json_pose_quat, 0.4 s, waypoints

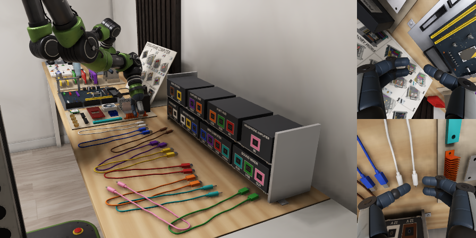R 457 61 811, 7 1 -100, 9 100 2, 21, tips 0 -20 130, 12 19 131, -12 19 131. L 465 440 927, 31 -2 -95, -67 71 -23, 26, tips 0 22 130, 12 -21 130, -12 -21 130. Base. Camera 50 -1200 1305, 40 84 -36, 90 -43 0
{"right": {"position": [0.457, 0.061, 0.811], "rotation": [0.033, 0.045, 0.998, 0.008], "gripper": 0.021, "thumb": [0.000, -0.020, 0.130], "index": [0.012, 0.019, 0.131], "middle": [-0.012, 0.019, 0.131]}, "left": {"position": [0.465, 0.440, 0.927], "rotation": [0.141, -0.375, 0.914, -0.069], "gripper": 0.026, "thumb": [0.000, 0.022, 0.130], "index": [0.012, -0.021, 0.130], "middle": [-0.012, -0.021, 0.130]}, "base": [0.000, 0.000, 0.000]}

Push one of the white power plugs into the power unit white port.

{"right": {"position": [0.457, 0.060, 0.778], "rotation": [0.029, 0.044, 0.999, -0.001], "thumb": [0.000, -0.019, 0.129]}, "left": {"position": [0.464, 0.440, 0.927], "index": [0.012, -0.021, 0.131], "middle": [-0.012, -0.021, 0.131]}}
